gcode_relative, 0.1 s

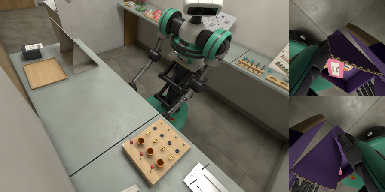R 397 -76 500, 0 93 -38, 0 -38 -93, 31, tips 56 104 74, 27 145 95, 4 155 100, -18 145 96, -40 123 85. L 397 64 501, -4 -93 -37, -1 -37 93, 28, tips 56 -104 74, 27 -142 99, 4 -152 103, -18 -144 98, -40 -123 85. Base. Camera 1013 514 1574, -51 -46 -73, -74 66 11

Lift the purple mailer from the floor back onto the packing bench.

T1 G91 G1 X0.0 Y0.0 Z0.0 A0.0 B0.0 C0.0 S16.1
T1 M100 (ring) 0.0 -0.3 1.3
T2 G91 G1 X0.0 Y0.0 Z0.0 A0.0 B0.0 C0.0 S13.4
M100 (base) -1.1 1.8 0.1
